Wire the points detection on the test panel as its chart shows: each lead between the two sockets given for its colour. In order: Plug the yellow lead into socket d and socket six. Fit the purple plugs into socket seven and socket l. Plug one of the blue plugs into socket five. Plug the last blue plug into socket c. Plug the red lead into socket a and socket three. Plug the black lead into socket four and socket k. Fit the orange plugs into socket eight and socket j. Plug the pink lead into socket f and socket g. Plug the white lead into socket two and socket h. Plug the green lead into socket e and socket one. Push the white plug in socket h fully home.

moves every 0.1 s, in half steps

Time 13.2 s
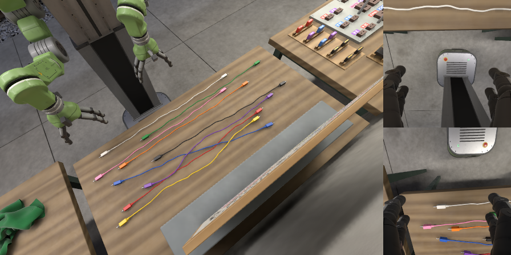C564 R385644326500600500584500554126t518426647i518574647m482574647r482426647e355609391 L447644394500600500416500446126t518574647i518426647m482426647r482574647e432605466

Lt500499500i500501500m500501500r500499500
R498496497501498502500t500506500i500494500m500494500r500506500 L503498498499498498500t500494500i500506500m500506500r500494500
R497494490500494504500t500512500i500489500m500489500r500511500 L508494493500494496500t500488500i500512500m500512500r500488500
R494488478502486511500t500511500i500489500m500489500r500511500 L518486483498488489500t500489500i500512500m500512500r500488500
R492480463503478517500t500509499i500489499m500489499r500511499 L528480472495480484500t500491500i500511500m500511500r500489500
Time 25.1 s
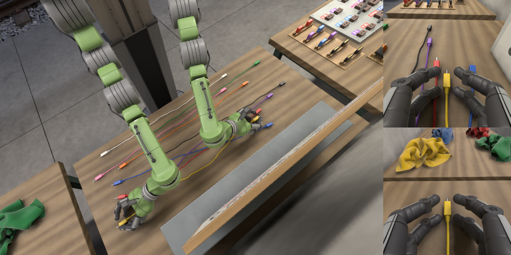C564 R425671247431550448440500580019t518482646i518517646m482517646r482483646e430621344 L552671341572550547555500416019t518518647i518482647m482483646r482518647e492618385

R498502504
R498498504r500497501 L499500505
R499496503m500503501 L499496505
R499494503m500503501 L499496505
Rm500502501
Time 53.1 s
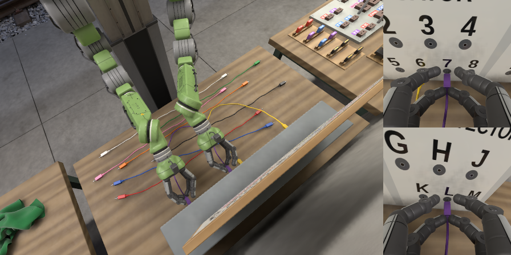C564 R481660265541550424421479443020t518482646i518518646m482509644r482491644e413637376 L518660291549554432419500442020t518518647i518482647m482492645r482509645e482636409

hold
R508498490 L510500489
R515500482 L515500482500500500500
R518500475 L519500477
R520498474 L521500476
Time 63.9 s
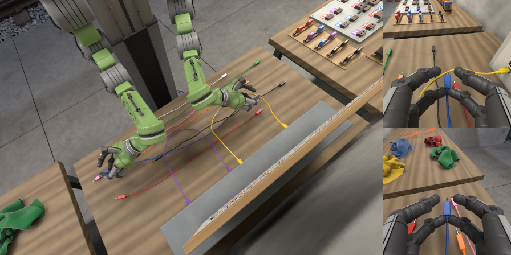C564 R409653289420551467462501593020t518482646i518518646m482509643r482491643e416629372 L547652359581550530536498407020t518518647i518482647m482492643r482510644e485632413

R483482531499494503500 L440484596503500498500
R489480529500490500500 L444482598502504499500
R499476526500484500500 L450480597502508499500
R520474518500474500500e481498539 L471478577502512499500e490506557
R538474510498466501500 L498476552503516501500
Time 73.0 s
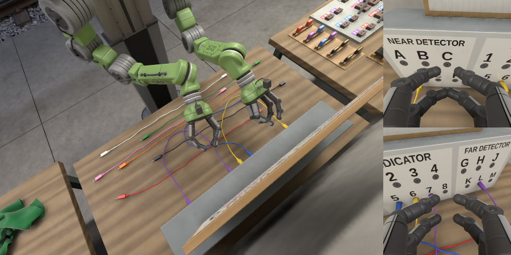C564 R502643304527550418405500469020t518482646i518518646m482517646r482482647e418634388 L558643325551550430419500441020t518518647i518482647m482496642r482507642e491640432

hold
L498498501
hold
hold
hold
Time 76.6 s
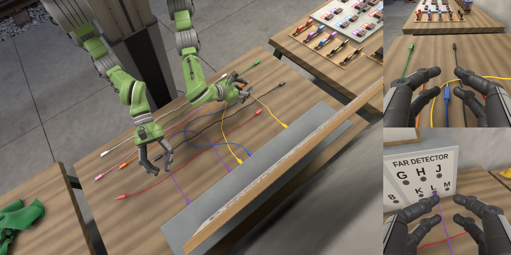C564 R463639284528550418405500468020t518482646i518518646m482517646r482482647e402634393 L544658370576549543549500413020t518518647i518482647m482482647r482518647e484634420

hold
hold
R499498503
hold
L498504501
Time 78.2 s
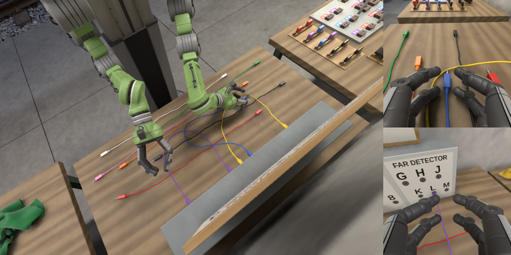C564 R463638284527550418405500468020t518482646i518518646m482517646r482482647e402634393 L544671370576550541548500412020t518518647i518482647m482482647r482518647e484639420

Lm500505500r500494500
hold
Lm500505500r500495500
hold
hold
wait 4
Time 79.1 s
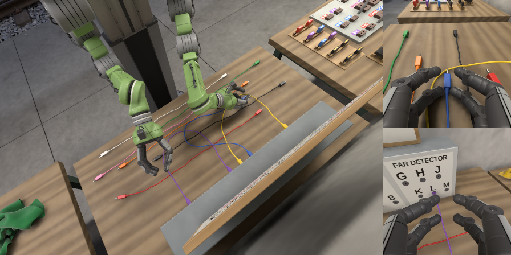C564 R463639284527550418405500468020t518482646i518518646m482517646r482482647e402634393 L544671370576550541548500412020t518518647i518482647m482487647r482513647e484639420

Lm500517492r500483492
Lm500518492r500482492
Lm500518491r500482491
Lm500517491r500483491
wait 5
L499484503
L499464503500502500500
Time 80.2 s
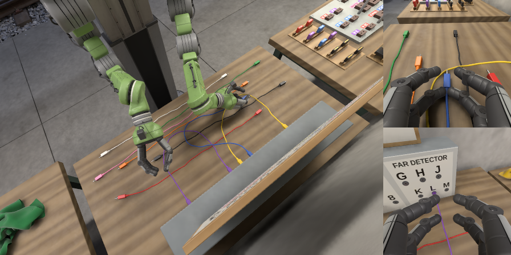C564 R463639284527550418405500468020t518482646i518518646m482517646r482482647e402634393 L544670370576550541548500412020t518518647i518482647m482491645r482509645e484638421

L502434503500506500500
L506412506500510500500
L512412509500522500500
L517426509500532500500
L523446500500538500500
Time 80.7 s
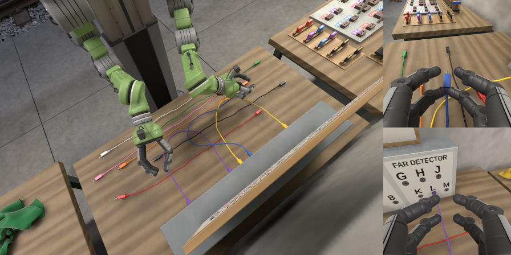C564 R463639284528550418405500468020t518482646i518518646m482517646r482482647e402634393 L546651371581551529534500406020t518518647i518482647m482491645r482509645e483636427

L526456489499540498500
L528464477499540498500
L527468470500540500500
L522474466500538500500
L515480470499540498500
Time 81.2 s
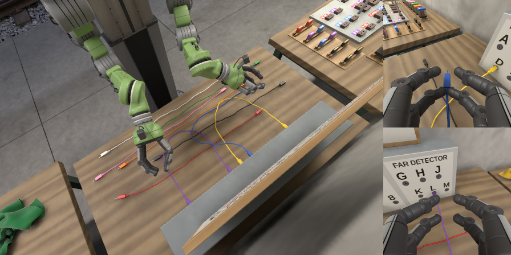C564 R463639284528550418405500468020t518482646i518518646m482517646r482482647e402634393 L553642364586551500500500400020t518518647i518482647m482491645r482509645e483638434

L509484472499540498500
L505490474500540500500
L500492472500540500500
L495496473499540498500
L493496472499540498500
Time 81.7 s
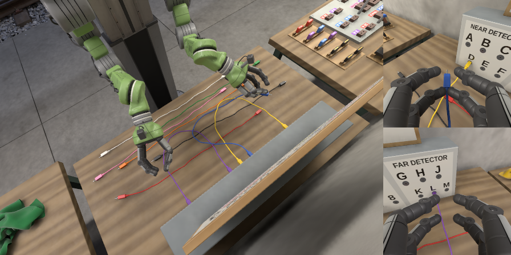C564 R463638284528550418405500468020t518482646i518518646m482517646r482482647e402634393 L554640355581551470465500406020t518518647i518482647m482491645r482509645e483641441

L490498471500540500500
L489498469500540500500
L488500468498540501500
L488500463498540501500
L492500458500540500500
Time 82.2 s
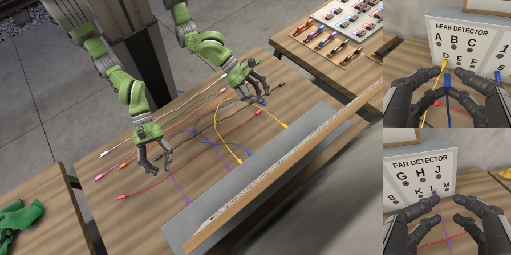C564 R463638284527550418405500468020t518482646i518518646m482517646r482482647e402634393 L551640346565551444435500424020t518518647i518482647m482491645r482509645e483642444

L502500443500538500500
L513504432500534500500
L527510431498522501500
L535516438498510501500
L531514454
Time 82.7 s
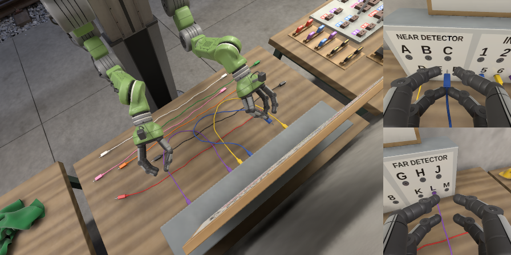C564 R463639284527550418405500468020t518482646i518518646m482517646r482482647e402634393 L555642329550551430419500441020t518518647i518482647m482491645r482509645e490641435

L519508473
L508502490500500500500
L502500499
hold
hold
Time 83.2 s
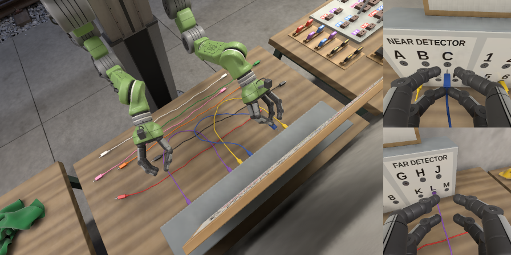C564 R463638284527550418405500468020t518482646i518518646m482517646r482482647e402634393 L558643325550551430419500442020t518518647i518482647m482491645r482509645e492640432

L502498496
L507498491
L509496488
L510496485
L508498486
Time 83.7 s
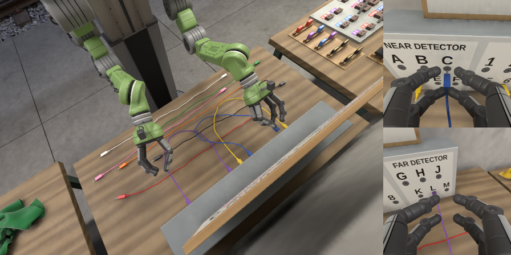C564 R463638284527550418405500468020t518482646i518518646m482517646r482482647e402634393 L560643322550551430419500442020t518518647i518482647m482491645r482509645e493639429

L507498489
L504498495
L503498498500500500500
hold
hold
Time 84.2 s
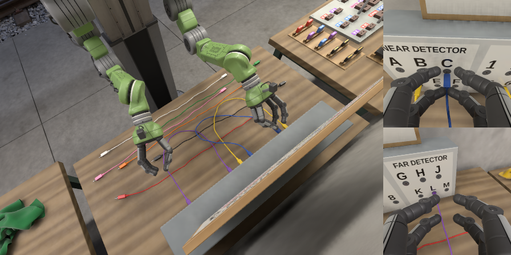C564 R463638284528550418405500468020t518482646i518518646m482517646r482482647e402634393 L560643321550552430419500442020t518518647i518482647m482491645r482509645e494638427

hold
L507500491
L511500484
L513500483
L515498482
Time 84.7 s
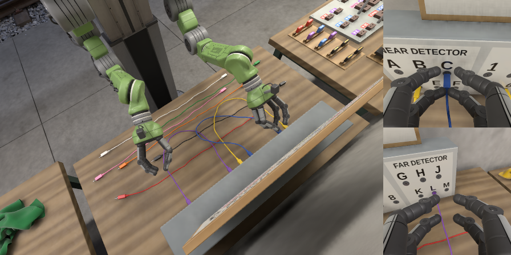C564 R463638285528550418405500468020t518482646i518518646m482517646r482482647e402634393 L562643320550552431419500442020t518518647i518482647m482491644r482509644e495638426

L517500478499500498500
L515502482
hold
L511500484
L507500491
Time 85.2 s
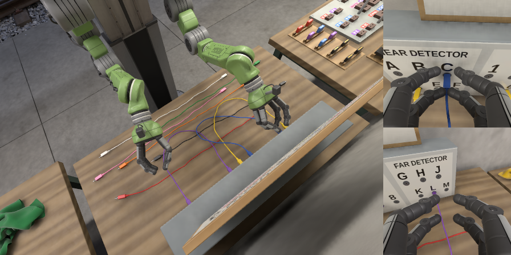C564 R463638285528550418405500468020t518482646i518518646m482517646r482482647e402634393 L562643319550553431419500442020t518518647i518482647m482491644r482509644e496637424

L500498500
L499498503
hold
hold
hold
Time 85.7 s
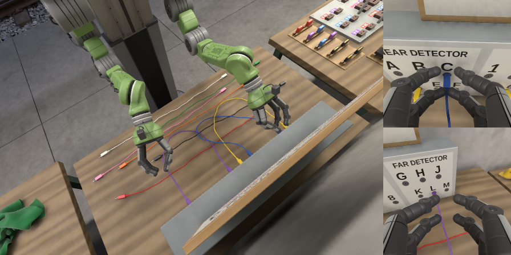C564 R463638284527550418405500468020t518482646i518518646m482517646r482482647e402634393 L562643319550552431419500442020t518518647i518482647m482491644r482509644e495638426

Lm500509496r500491496
L498498501m500500499r500499500
R498496501 L491496512t500501500i500499500m500499500r500501500
R494494501500502500500 L482494529500498500500m500498500r500502500
R476492503500510500500 L469492558500492500500
R454490501500518500500 L462492578500482500500m500495501r500506501
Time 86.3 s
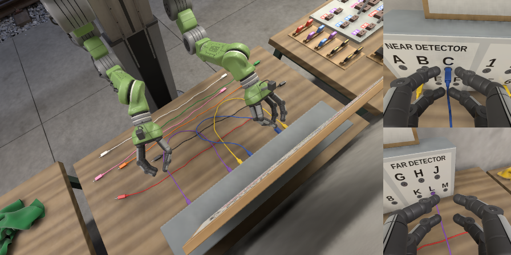C564 R461638284525550417404500471020t518482646i518518646m482517646r482482647e402634393 L559642325551552432420500440021t518519647i518482647m482490644r482510644e492639430

R433494500500528500500 L474496578500472500500t500499500m500494502r500506502
R417500498500536500500 L493500562500466500500i500501500m500494502r500506502
R416504491500540500500 L509504546500464500500
R424506485500542500500 L514506536502462499500r500503501
R432508480500542500500 L517504529502460499500
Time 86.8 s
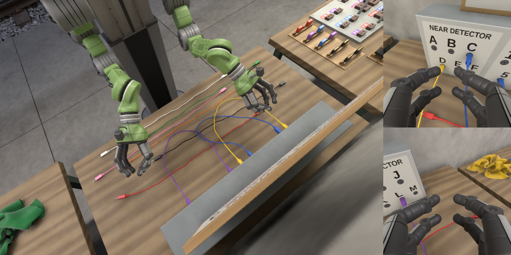C564 R442638282500550413400501500020t518482646i518518646m482517646r482482647e400634395 L557643340568552448440500420020t518518647i518482647m482483646r482517646e486641437

R437506476500542500500 L516502528499460498500m500499500
R443504473500542500500 L516500528499462498500
R449504472501542502500 L512500525500462500500
R456504473499542503500 L510500522500462500500
R463504473498540501500 L510500517502462499500
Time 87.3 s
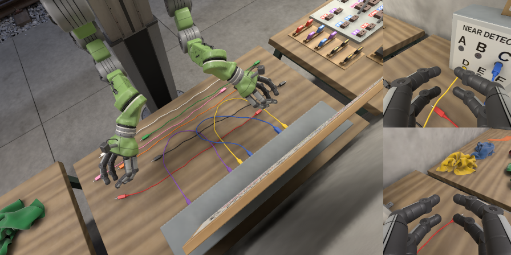C564 R427640275469550419407500536020t518482646i518518646m482517646r482482647e406633386 L562643347582551474470500405019t518518647i518482647m482482646r482518647e487640431

R468504473500540500500 L510500517502462499500
R473506474500540500500 L506500515500462500500
R477504476500540500500 L503500512500462500500
R481506479500540500500 L502500511500462500500
R486508480500540500500 L498504508500464500500
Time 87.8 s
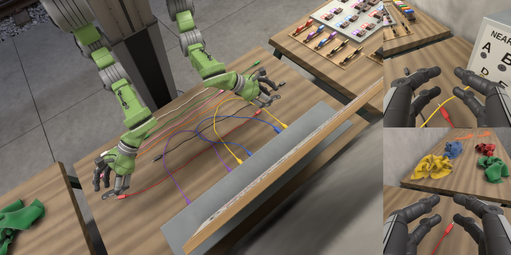C564 R419641268443550435425500566020t518482646i518518646m482517646r482482647e415629372 L564644351586551503503500400019t518518647i518482647m482482646r482518647e489635420

R491512484500540500500 L496508505500464500500
R495516487500540500500 L492512502500462500500
R499522491500540500500 L491516501500462500500
R503528494500540500500 L487522498500462500500
R506534499500538500500 L484530496500464500500
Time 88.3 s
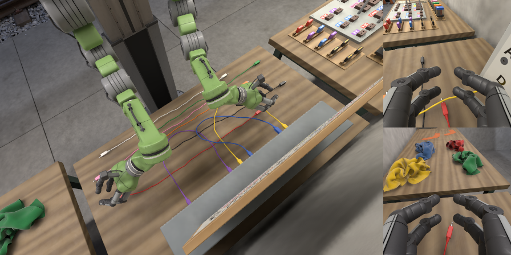C564 R418647265423550460454500589020t518482646i518518646m482517646r482482647e425622356 L562647352581550531535500407019t518518647i518482647m482482646r482518647e491628407

R510546501500538500500 L479542492500464500500
R512554505499536498500 L478550490500466500500
R510548506501526497500 L484546493500474500500
R507536508501516497500 L489536497498484501500
R502518508 L494518501
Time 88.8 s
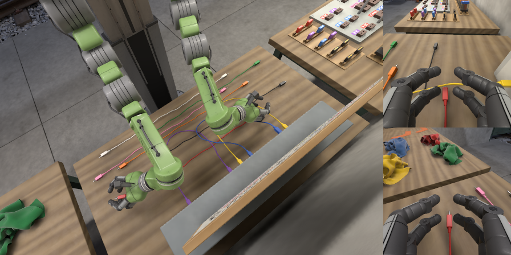C564 R420659266415550482479500598020t518482646i518518646m482517646r482482647e433616343 L557659350571549551558500419019t518518647i518482647m482482646r482518647e494620393

R500504507500502500500
hold
hold
R501498502 L501500502500500500500
hold
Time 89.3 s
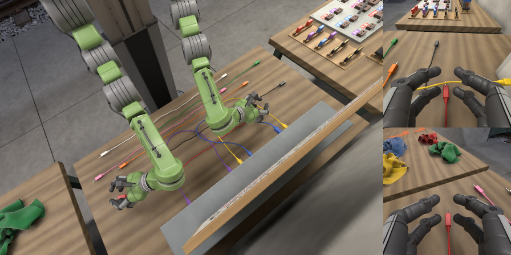C564 R420660267415550482480500598020t518482646i518518646m482517646r482482647e433616343 L557660350570550551558500419019t518518647i518482647m482482646r482518647e494620393

R501500502 L499502503
R500506504 L498506504
R500516504499500498500 L498516504500498500500
R500528504 L498528504500496500500
R500534504 L499538503500496500500
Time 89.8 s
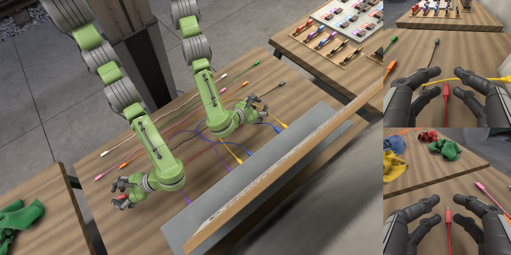C564 R420663267415550482480500598020t518482646i518518646m482517646r482482647e433617342 L556663350570550552560500420019t518518647i518482647m482482646r482518647e494620392

R500538504 L499542503500496500500
R502534503 L499534503
R499522503 L499522503
R499510503 L498510504
hold
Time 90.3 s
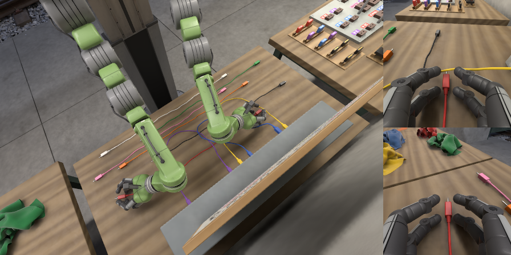C564 R421671267415550482480500598020t518482646i518518646m482517646r482482647e434619341 L556671349569550553561500421019t518518647i518482647m482482646r482518647e495620389

R500498504
hold
L500500504
hold
hold
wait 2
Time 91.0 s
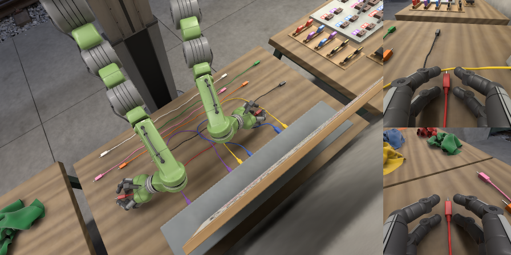C564 R421671267415550482480500598020t518482646i518518646m482517646r482482647e434619341 L556671349569550553561500421019t518518647i518482647m482482646r482518647e495621389

R499496505 L500496507
hold
R499496505
hold
hold
Lm500510501r500491500
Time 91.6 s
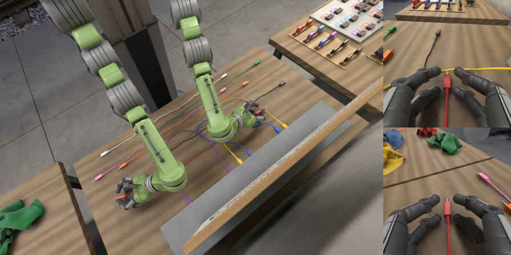C564 R421671267415550482480500598020t518482646i518518646m482517646r482482647e434619342 L556671350569550553561500421019t518518647i518482647m482482646r482518647e495621390

Lm500518493r500482493
Lm500518492r500482492
Lm500518491r500482491
Lm500517491r500483491
Lm500517491r500483491
